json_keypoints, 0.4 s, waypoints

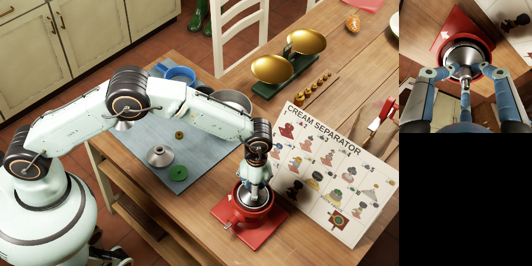R 391 -482 171, 1 -6 -100, 11 -99 6, 26, tips 0 -21 146, 18 11 146, -19 11 146. Base. Camera -224 -810 1303, 46 41 -78, 66 -75 0
{"arm": {"points": [389.7, -475.2, 291.3, 389.0, -458.9, 170.2, 393.9, -504.9, 172.8], "thumb": [0.0, -20.9, 145.7], "index": [18.0, 10.9, 146.1], "middle": [-18.5, 10.9, 145.8]}, "base": [0.0, 0.0, 0.000]}

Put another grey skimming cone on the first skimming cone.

{"arm": {"points": [389.4, -474.9, 291.2, 388.4, -454.0, 169.9, 394.3, -509.1, 173.0], "thumb": [0.0, -26.3, 146.1], "index": [23.6, 13.6, 146.5], "middle": [-23.1, 13.5, 146.1]}}
